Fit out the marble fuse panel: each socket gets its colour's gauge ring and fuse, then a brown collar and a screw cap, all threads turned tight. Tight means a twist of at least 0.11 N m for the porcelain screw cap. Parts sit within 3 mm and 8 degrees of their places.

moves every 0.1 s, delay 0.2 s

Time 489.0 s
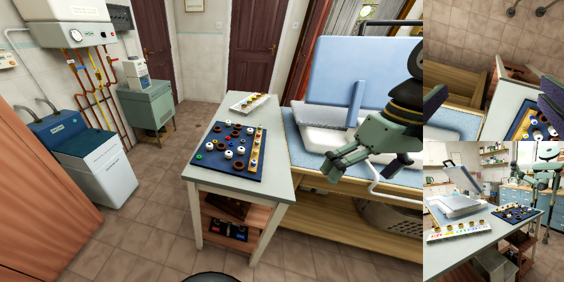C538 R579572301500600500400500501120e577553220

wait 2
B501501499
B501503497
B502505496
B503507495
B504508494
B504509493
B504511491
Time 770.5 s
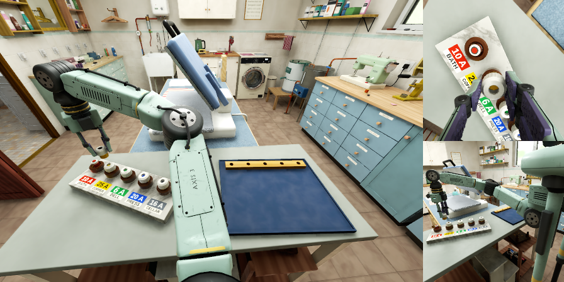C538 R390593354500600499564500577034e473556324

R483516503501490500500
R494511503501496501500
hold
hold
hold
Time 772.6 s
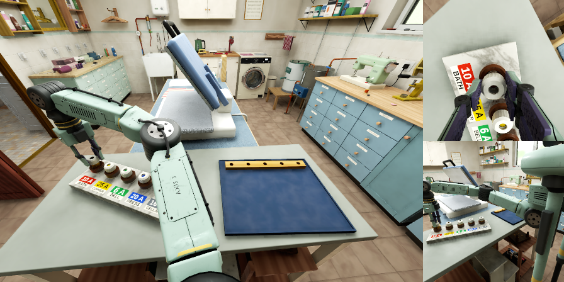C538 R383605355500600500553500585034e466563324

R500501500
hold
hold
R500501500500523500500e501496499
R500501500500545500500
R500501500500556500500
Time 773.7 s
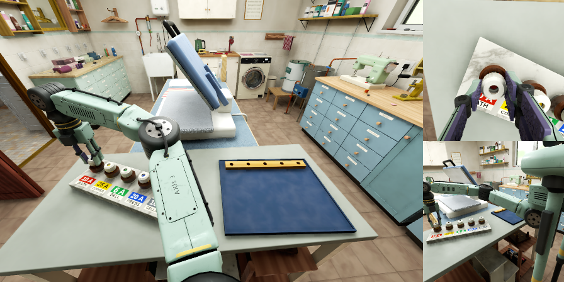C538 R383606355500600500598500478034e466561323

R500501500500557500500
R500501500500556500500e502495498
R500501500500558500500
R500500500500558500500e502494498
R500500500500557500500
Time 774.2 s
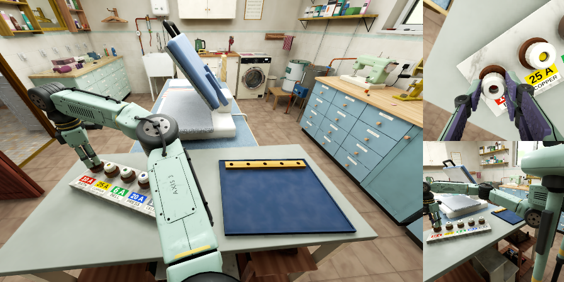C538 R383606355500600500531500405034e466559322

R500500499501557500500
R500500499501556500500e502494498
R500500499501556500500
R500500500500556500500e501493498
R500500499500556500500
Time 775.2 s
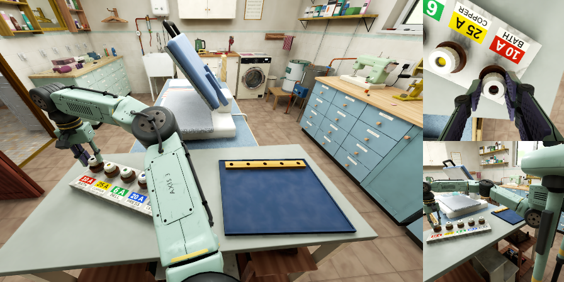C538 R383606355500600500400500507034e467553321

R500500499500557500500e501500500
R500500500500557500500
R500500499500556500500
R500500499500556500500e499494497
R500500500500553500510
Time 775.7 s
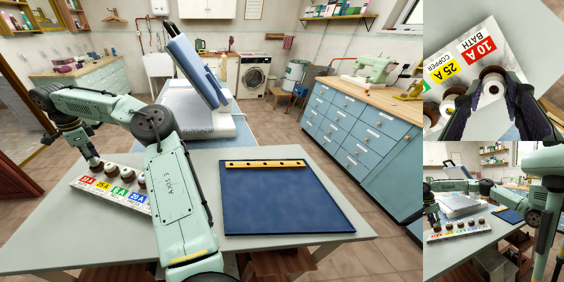C538 R383606355500600500454500589034e466552320

R500500500500533500509
R500500500500513500500
hold
hold
hold
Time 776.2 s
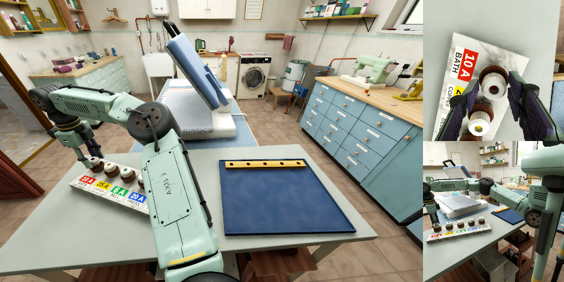C538 R383606355500600500503500600043e466551319

R500500500500478500500e500500500
R499500500500456500500
R499500500500444500500
R500501500500444500500e500507504
R501501500500444500500
R500500500500444500500e500504502
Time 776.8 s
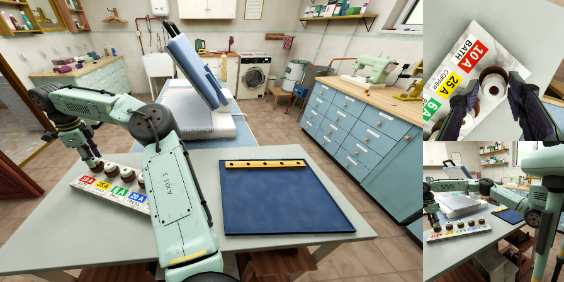C538 R383606355500600500438500578043e466553320

R500500501500445500500
R500499500500445500500
R500500500500444499500e499506501
R500501500500446499500
R499500500500445500500e499503501
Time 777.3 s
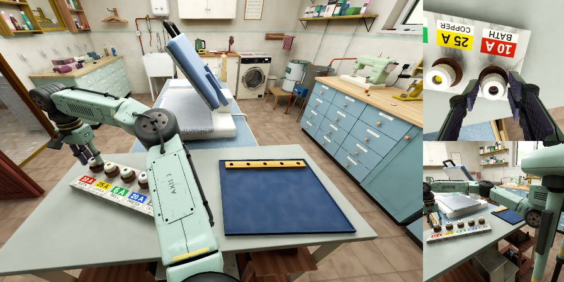C538 R383606355500600500400500499043e467556322

R500500500500444500500
R500500500500444500500
R500501500500445500500e500505501
R500500500500445500500
R500499500500445500500e499504501
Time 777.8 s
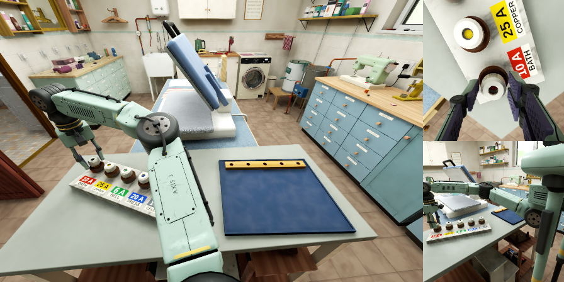C538 R383607355500600500447500415043e466559323

R500500500500445500500
R500501500500445500500e500503501
R500501500500445500500
R500499500500444500500e500501500
R500500499500444500500
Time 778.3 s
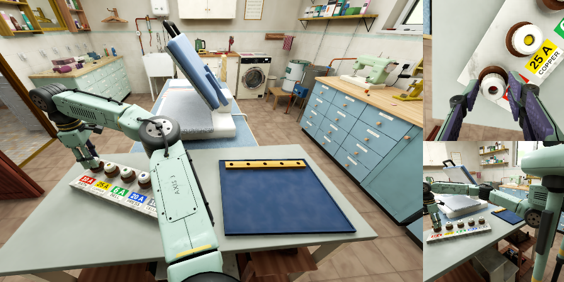C538 R383606355500600500542500409043e466561323

R500500500500446500500
R500500500500445500500e499503501
R500500500500444500500
R500500500500444500500
R500501500500444500500e500502500
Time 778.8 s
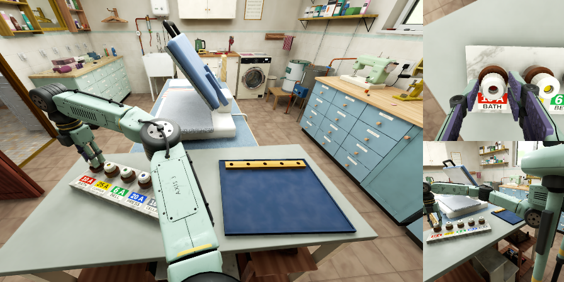C538 R383606355500600500600500497043e466563324

R499500500500444500500
R500499500500448500486
R500500500500463500500
R500501500500480500500e501499500
R500500500500491500500
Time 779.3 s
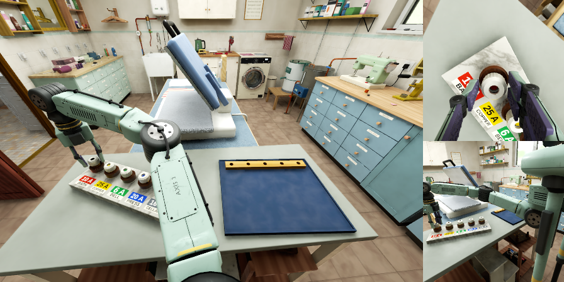C538 R383606355500600500567500575042e466565324

hold
hold
R500500500500501500494
hold
hold
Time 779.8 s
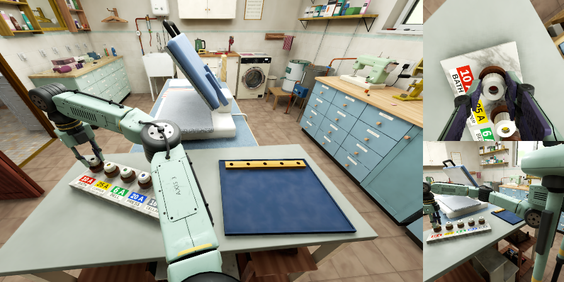C538 R383606355500600500557500582034e466564324

R500500499500523500500
R500500499500546500500e501498500
R500500500500556500500
R500500500500555500500e501496499
R500500500500556500500
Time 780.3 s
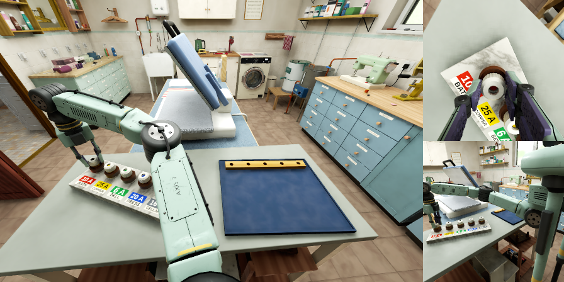C538 R383607355500600500586500551034e466564324

R500500500500557500500e501496499
R500500499500556500500
R500500499500558500500e501495499
R500500500500556500500
R500500500500556500500
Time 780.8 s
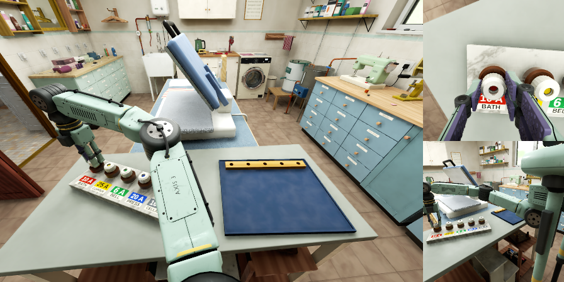C538 R383607355500600500583500444034e466562323

R500500500500557500500e501495499
R500500499500557500500
R500500499500556500500
R500500500500557500500e501494498
R500500500500557500500
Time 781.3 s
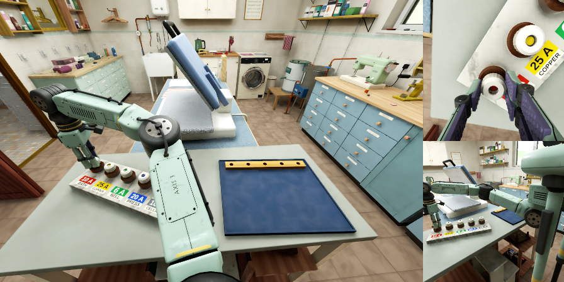C538 R383607355500600500506500400034e467561323

R500500499500557500500
R500500499500557500500e499495499
R500500499500556500500
R500500499500558500500e499493498
R500500500500557500500
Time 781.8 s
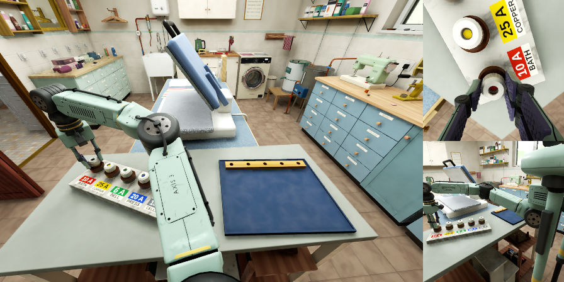C538 R383607355500600500412500452034e467558322

R500500499500557500500e499494498
R500500499500556500500
R500500499500556500500e499492497
R500500499500557500500
R500500499500558500500e499492497
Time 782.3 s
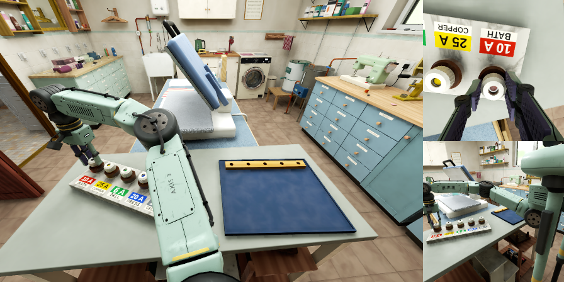C538 R383607355500600500409500541034e467554321

R500500500500557500500
R500500500500556500500e499493497
R500500500500553500510
R500500500500533500509
R500500500500514500500
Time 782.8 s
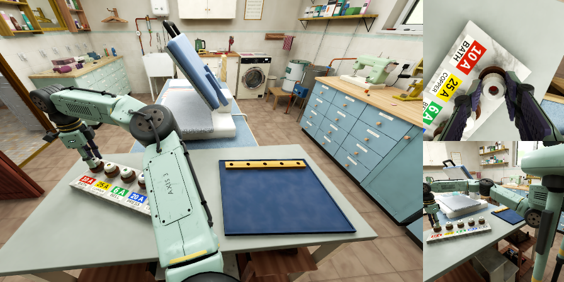C538 R383607355500600500488500599034e466551320

hold
hold
hold
R500500500500477500500e500501500
R500500500500455500500
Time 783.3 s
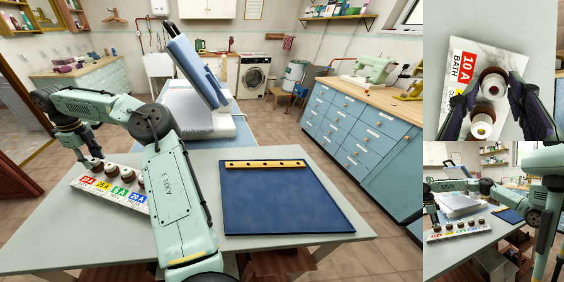C538 R383607355500600500509500600043e466551320

R500500500500444500500e501505502
R501500500500444500500
R500500500500444500500
R500500500500443500500e500507503
R500501500500445499500
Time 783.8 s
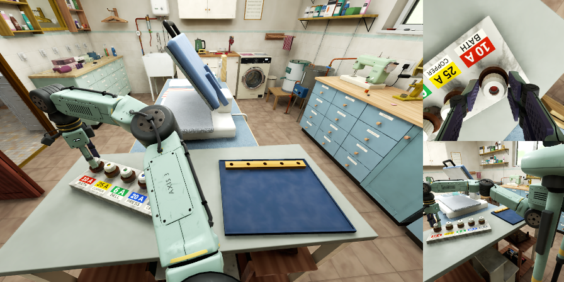C538 R383607355500600500426500567043e467554321

R500500500500444500500e499505502
R500500500500444500500
R500500500500443500500e500505502
R500500500500443500500
R499500500500443500500e499504501
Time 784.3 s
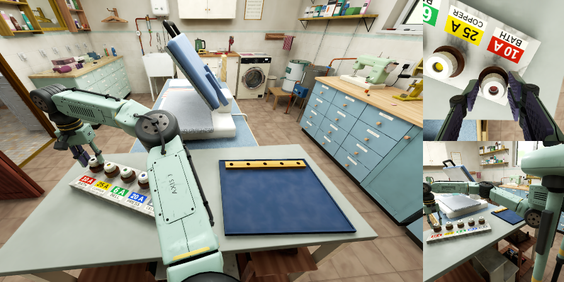C538 R383607355500600500404500473043e467557322

R500501500500445500500
R500500500500444500500e499503501
R500500500500443500500
R500500500500443500500
R500500499500444500500e500503501
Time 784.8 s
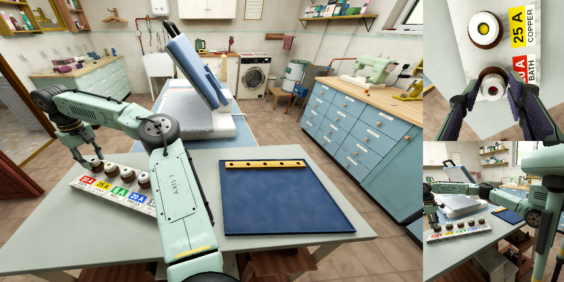C538 R383607355500600500483500402043e467560323

R500500500501445500500
R500499500501443500500
R500500500500444500500e499504501
R500501500500445500500
R500500500500444500500e500501500
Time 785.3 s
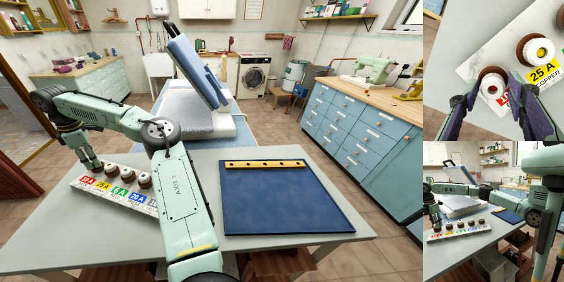C538 R383607355500600500567500426043e467562324

R500500500500445500500
R500500500500445500500
R500501500500444499500e498503500
R500500500500443499500
R500500500500444500500e500500500
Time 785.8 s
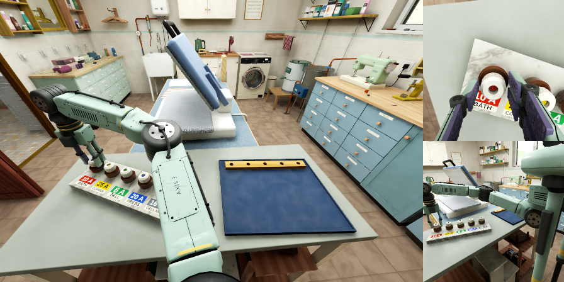C538 R383607355500600500596500527043e466564324

R500500500500447500486
R500500500500462500500
R499500500500479500500
R500500500500491500500
R500500500
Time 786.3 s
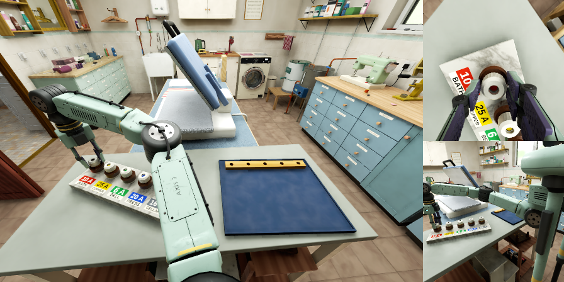C538 R383607355500600500559500581035e466565324

hold
R500500500500500500494
hold
hold
R500500500500522500500
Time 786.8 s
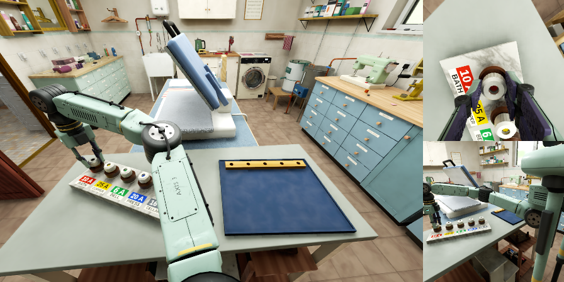C538 R383607355500600500557500582034e466565324

R500500500500544500500e501496499
R500500500500555500500
R500500500500555500500
R500500500500555500500e502496499
R500500500500554500500
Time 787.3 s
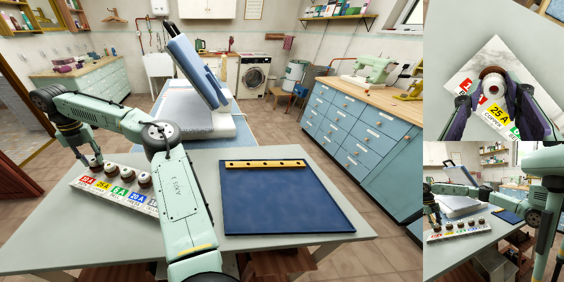C538 R383607355500600500596500526034e466564324

R500500500500555500500
R501500500500554500500e501497500
R501500500500554500500
R501500500501555500500e502494499
R501500500501554500500
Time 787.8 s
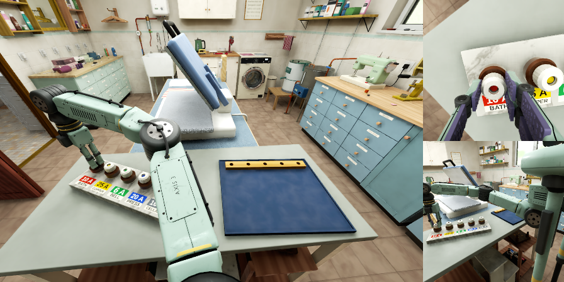C538 R383607355500600500575500434034e466563323

R501500499500555500500e502494499
R501500499500555500500
R501500499500554500500
R501500499500554500500e501495499
R501500499500555500500
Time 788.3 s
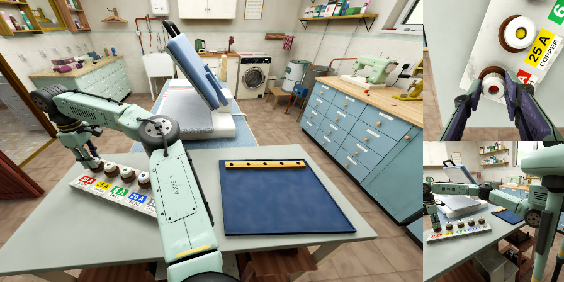C538 R383607355500600500477500403034e466561323

R500500499500554500500
R500500499500554499500e499495498
R500500499500553499500
R500500499500554500500e500493498
R500500499500555500500
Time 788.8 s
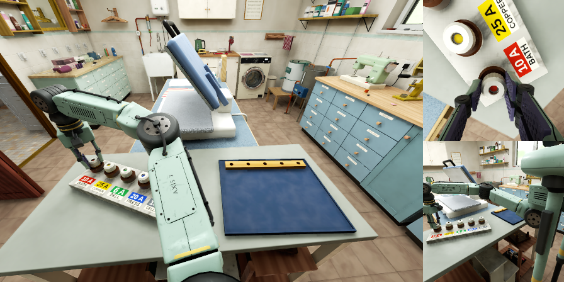C538 R383608355500600500410500455034e467558322

R500500499500555499500e499494497
R500500499500554500500
R500500499500555500500e498493498
R499500499500554500500
R499500499500553500500e497493497
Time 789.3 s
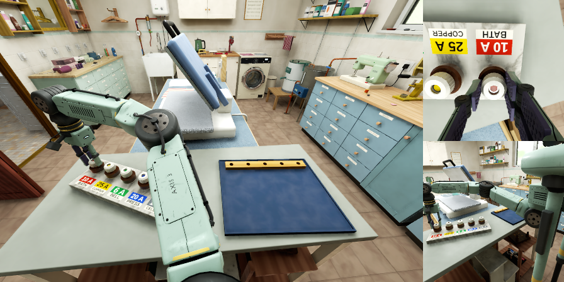C538 R383608355500600500414500551034e467555321

R499500499500549500500
R499500500500541500500
R500500500500532500500e499496498
R501500500500525500500
R501500500500514500500
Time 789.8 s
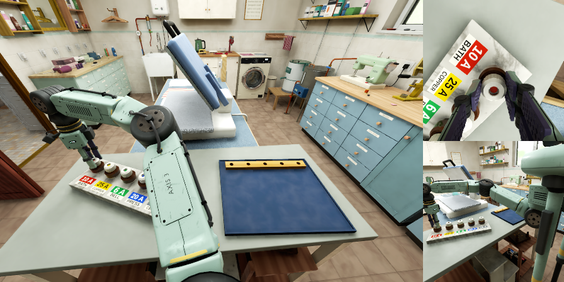C538 R383608355500600500475500597035e466553320

hold
hold
R501500500499503500511
hold
R501500500
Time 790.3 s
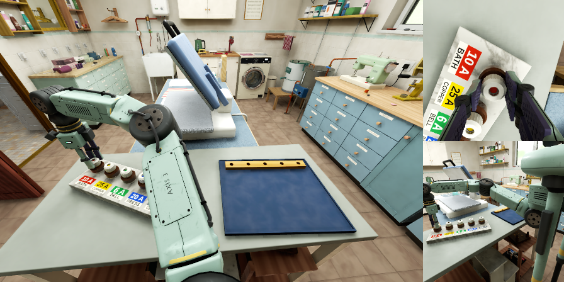C538 R383608355500600500487500599035e466552320

hold
hold
hold
R500492500
R500482500
R501470499
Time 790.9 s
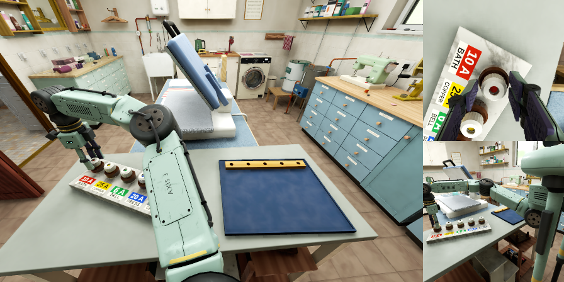C538 R383607355500600500487500599046e466552320

R502464498500500500514e496483491
R504464496
R506467493
R508478493
R507488494
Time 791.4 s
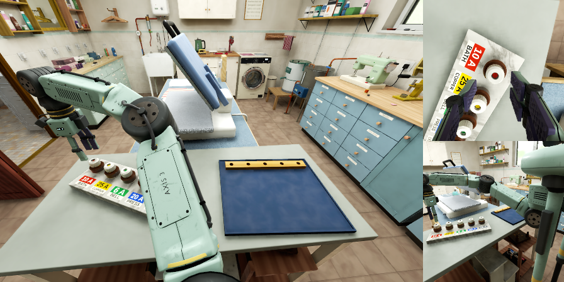C538 R384591353499600500487500599058e466545316

R504495496500500499500
hold
hold
hold
hold
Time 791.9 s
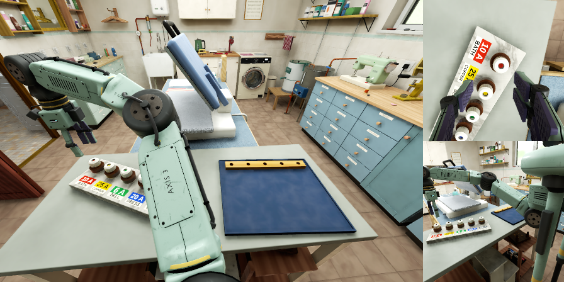C538 R386586351500600500487500599060e468543316

hold
hold
hold
hold
hold
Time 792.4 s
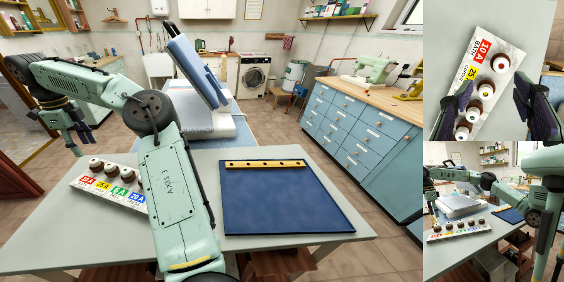C538 R386587351500600500487500599060e468543316

hold
hold
hold
hold
hold
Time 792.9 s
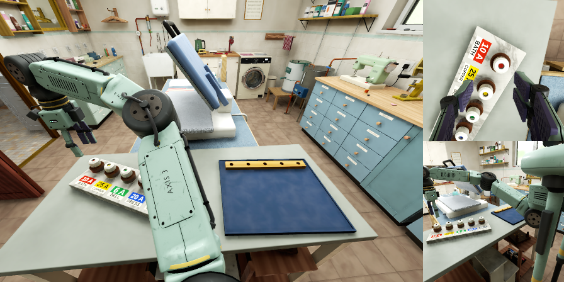C538 R386587351500600500487500599060e468543316

done
